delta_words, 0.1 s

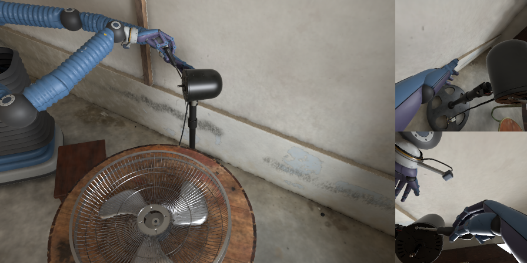R -98 660 1076, 71 62 -34, 67 -44 60, 17, tips 14 27 144, 24 55 142, 7 61 142, -9 36 58. L -55 853 1152, 15 49 -86, -80 -45 -40, 5, tips 62 -120 84, 26 -137 132, -5 -143 138, -21 -132 135. Camera 1616, 3 73 68, 100 -5 0

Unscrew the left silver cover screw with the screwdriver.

R up 4 away 1 close 15t501526497i498492497m499483491r500500500 L right 0 open 1t500499500m500500500r500499500
